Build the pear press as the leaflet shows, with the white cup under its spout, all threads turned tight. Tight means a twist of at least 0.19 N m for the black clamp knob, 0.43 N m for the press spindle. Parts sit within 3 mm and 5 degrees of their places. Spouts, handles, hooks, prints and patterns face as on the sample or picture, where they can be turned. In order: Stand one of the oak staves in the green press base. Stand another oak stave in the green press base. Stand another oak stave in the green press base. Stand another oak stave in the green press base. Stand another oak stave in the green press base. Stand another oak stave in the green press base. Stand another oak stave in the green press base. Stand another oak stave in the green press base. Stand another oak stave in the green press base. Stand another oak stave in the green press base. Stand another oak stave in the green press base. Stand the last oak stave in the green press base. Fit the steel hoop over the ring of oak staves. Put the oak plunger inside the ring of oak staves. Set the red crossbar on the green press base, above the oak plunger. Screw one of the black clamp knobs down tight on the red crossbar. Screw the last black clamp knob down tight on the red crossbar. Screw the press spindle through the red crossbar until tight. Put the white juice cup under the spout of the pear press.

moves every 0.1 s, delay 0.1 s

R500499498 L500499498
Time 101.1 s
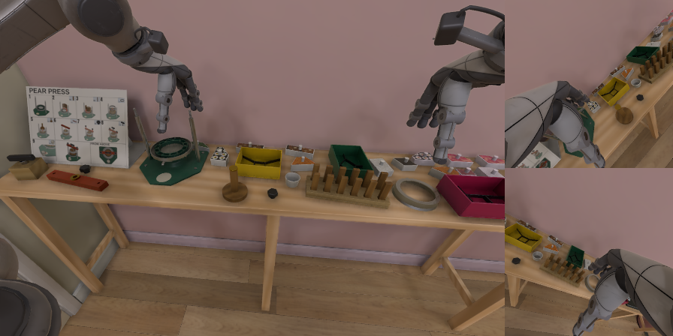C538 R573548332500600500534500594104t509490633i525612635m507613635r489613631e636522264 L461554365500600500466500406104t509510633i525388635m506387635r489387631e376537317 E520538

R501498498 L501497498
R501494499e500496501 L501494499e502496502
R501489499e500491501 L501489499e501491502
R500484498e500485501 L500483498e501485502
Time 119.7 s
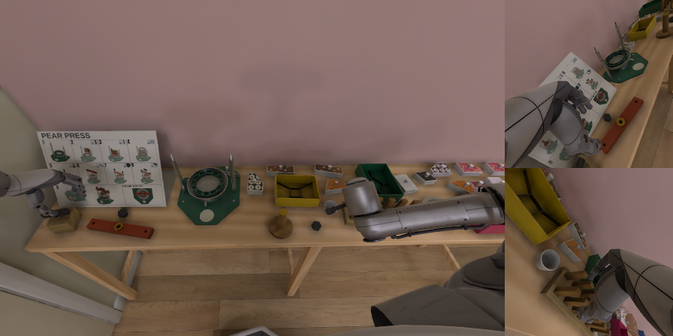C548 R592662352550586495510500600034t513516634i516586636m506547581r490544571e637574300 L368637337500600500451500413059t513487634i525412636m506412635r489413631e346551235 E485548

Rt501508500 Lt500499500i500503500m500503500r500502500
R500500500t501507500i500493500 Lt500498500i500505500m500505500r500503500
Rt499499499i500493499m500501499 Lt500493499i500505500m500502500
Rt501513497i502480495m500500497r500500498 Lt502476496i499512498m500505499
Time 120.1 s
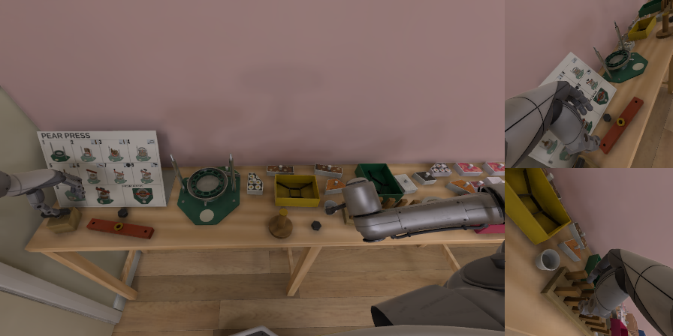C548 R592662352550587495510500600022t514524634i516578636m506547581r490544571e637574300 L368637337500600500452500413051t513483634i525416635m506416635r489415631e346551235 E485548

Rt500501500i500496500m500501500r499500500 Lt500501500i500499500m500501500
R501500499t500502501i499499501m500500501 Li500496501
Rt500500501i499502502r500500501 L500499499t498513502
Rt501504500i500496500
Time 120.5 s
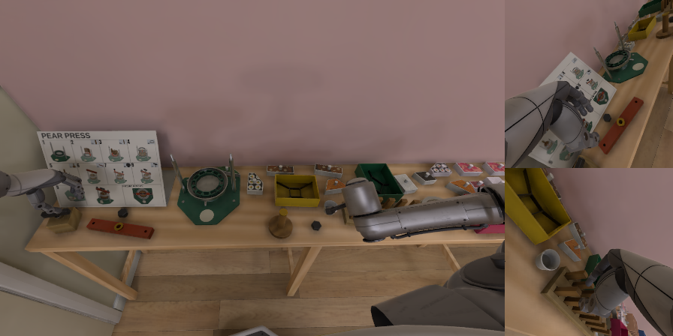C548 R592662352550587495510500600016t515527634i516570636m506547580r489543571e637574300 L368637337500600500452500413046t514479633i524418636m506417635r489416631e346551235 E485548

R500501499t501505500i501494500
R500503499t501505500i501494500
R500507499i500495500
R500511499500499500500t501504500i500494500
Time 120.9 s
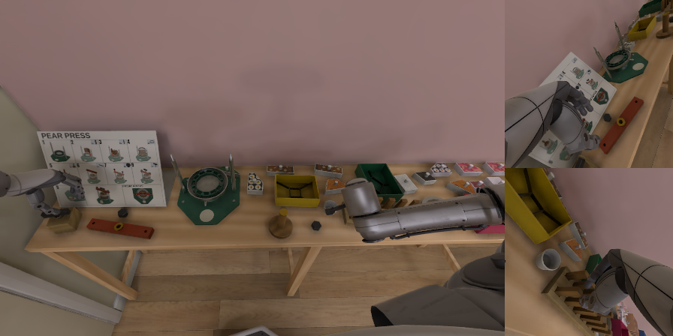C548 R592663352550586495510500600006t516533634i517563636m506547580r489544571e636575300 L368637337500600500452500413048t513482634i524417636m506417635r489416631e346551235 E485548

R500514499t500504500i500494500
R500511499t501504500i501494500
R500507499t500506498i501492497e497504503
Rt502520493i504479490m500500497r500500497e498500503
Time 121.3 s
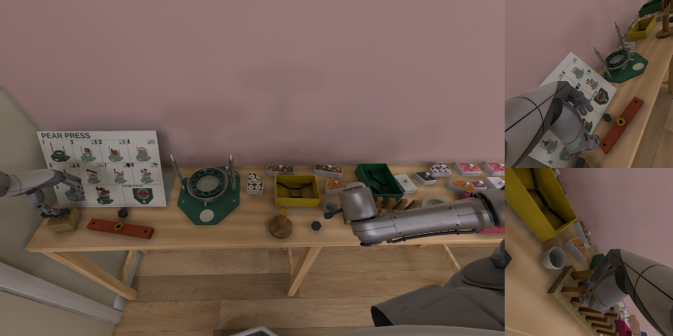C548 R592668352550586495509500600002t516535635i517560637m506547580r489544571e635578300 L368637337500600500452500413048t513482634i524417636m506417635r489416631e346551235 E485548

R500501499t504532486i507469483
Rt504535485i507468482m500500496r500500497
Rt504535484i506468482m500500497r500500497
R501500499t504534484m500500497r500500497
